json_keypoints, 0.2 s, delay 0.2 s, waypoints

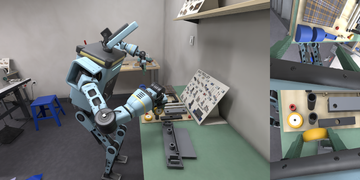R 483 -157 906, -2 48 -88, 90 39 20, 59. L 275 481 958, 20 -55 -81, 29 -76 58, 110. Base. Camera 561 -952 1403, -25 88 -40, 97 25 -7
{"right": {"points": [485.2, -214.9, 1011.5, 447.9, -172.7, 898.4, 518.7, -142.0, 914.0]}, "left": {"points": [251.2, 546.9, 1055.0, 294.1, 431.8, 995.5, 256.5, 530.4, 919.6]}, "base": [0.0, 0.0, 0.000]}

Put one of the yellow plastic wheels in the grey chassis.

{"right": {"points": [546.9, -247.9, 976.3, 501.8, -181.5, 880.7, 569.3, -168.6, 882.6]}, "left": {"points": [251.1, 547.3, 1054.7, 293.3, 431.7, 995.7, 257.1, 530.6, 919.4]}}
